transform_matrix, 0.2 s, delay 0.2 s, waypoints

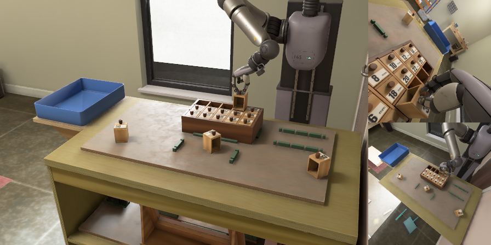R 420 -186 164, -6 -2 -100, -7 -100 2, 6, tips 13 29 104, 20 47 105, 6 47 105, -9 36 46. Base. Camera 1714 164 721, -81 -37 -46, -40 92 -3
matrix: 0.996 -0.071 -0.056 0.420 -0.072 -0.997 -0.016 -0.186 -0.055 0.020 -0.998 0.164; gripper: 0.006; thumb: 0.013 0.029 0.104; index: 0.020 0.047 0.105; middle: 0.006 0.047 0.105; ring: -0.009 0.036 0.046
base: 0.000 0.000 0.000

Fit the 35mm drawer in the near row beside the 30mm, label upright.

matrix: 0.996 -0.056 -0.064 0.420 -0.057 -0.998 -0.015 -0.186 -0.063 0.018 -0.998 0.161; gripper: 0.000; thumb: 0.015 0.046 0.097; index: 0.018 0.039 0.102; middle: 0.005 0.039 0.101
